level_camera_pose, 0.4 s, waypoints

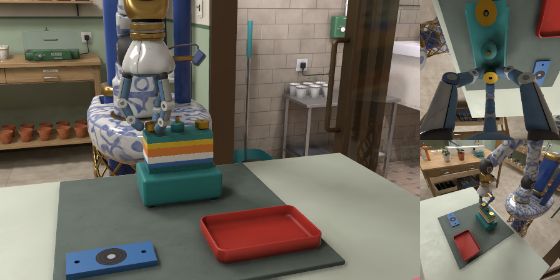R -105 208 753, 1 100 0, -28 0 -96, 26, tips 0 -21 146, 19 10 147, -18 11 146. Base. Camera 365, 0 30 95, 100 -1 0
R474552438501600500472500404026t500500500i500500500m500500500 B500500500

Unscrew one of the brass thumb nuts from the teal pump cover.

R474552438501600500405501468030t500498500i501501499m498501500
